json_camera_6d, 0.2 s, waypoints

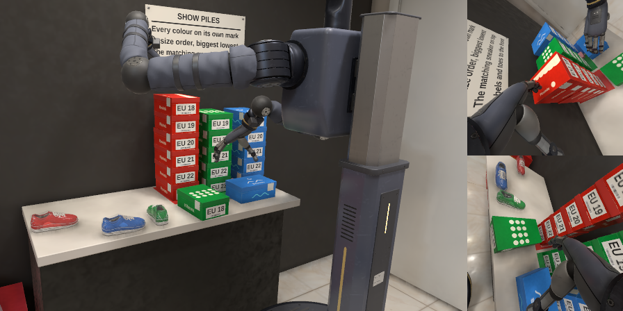R 9 19 1362, 9 93 36, -98 1 21, 96, tips 15 -25 115, 21 118 117, 4 119 117, -12 120 113, -28 115 94. L -298 -253 1335, -37 85 38, -67 4 -74, 96, tips 15 25 115, 21 -119 116, 5 -119 118, -12 -120 114, -29 -116 93. Base. Camera 508, 4 -97 -23
{"right": {"position": [0.009, 0.019, 1.362], "rotation": [-0.190, 0.373, -0.908, -0.978, 0.014, 0.210], "gripper": 0.096, "thumb": [0.015, -0.025, 0.115], "index": [0.021, 0.118, 0.117], "middle": [0.004, 0.119, 0.117], "ring": [-0.012, 0.120, 0.113], "little": [-0.028, 0.115, 0.094]}, "left": {"position": [-0.298, -0.253, 1.335], "rotation": [0.643, 0.528, -0.555, -0.672, 0.040, -0.740], "gripper": 0.096, "thumb": [0.015, 0.025, 0.115], "index": [0.021, -0.119, 0.116], "middle": [0.005, -0.119, 0.118], "ring": [-0.012, -0.120, 0.114], "little": [-0.029, -0.116, 0.093]}, "base": [0.000, 0.000, 0.000]}

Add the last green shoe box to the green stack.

{"right": {"position": [-0.008, 0.018, 1.361], "rotation": [-0.045, 0.398, -0.916, -0.996, 0.049, 0.070], "gripper": 0.096, "thumb": [0.014, -0.025, 0.115], "index": [0.022, 0.118, 0.116], "middle": [0.004, 0.120, 0.117], "ring": [-0.012, 0.119, 0.114], "little": [-0.028, 0.116, 0.094]}, "left": {"position": [-0.333, -0.227, 1.312], "rotation": [0.739, 0.491, -0.462, -0.567, 0.084, -0.819], "gripper": 0.096, "thumb": [0.015, 0.025, 0.115], "index": [0.021, -0.119, 0.116], "middle": [0.005, -0.119, 0.118], "ring": [-0.012, -0.120, 0.114], "little": [-0.028, -0.116, 0.094]}, "base": [0.000, 0.000, 0.000]}
